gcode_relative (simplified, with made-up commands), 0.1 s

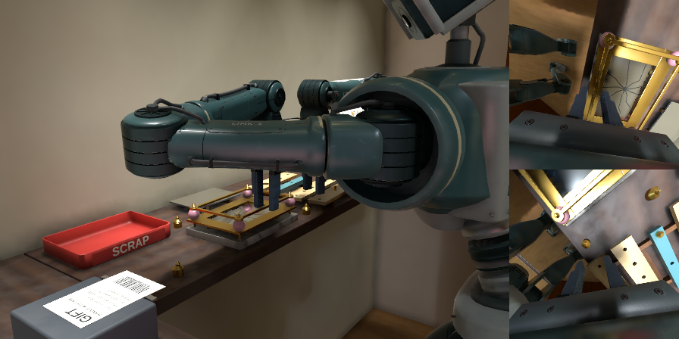R 338 -68 907, 0 0 -100, 93 -36 1, 36. L 340 109 914, 0 0 -100, 100 2 0, 26. Base. Camera -194 821 1191, 60 -76 -23, -79 -62 -2

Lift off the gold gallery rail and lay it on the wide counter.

T2 G91 G1 X0.0 Y0.0 Z0.0 A0.0 B0.0 C0.0 S0.0
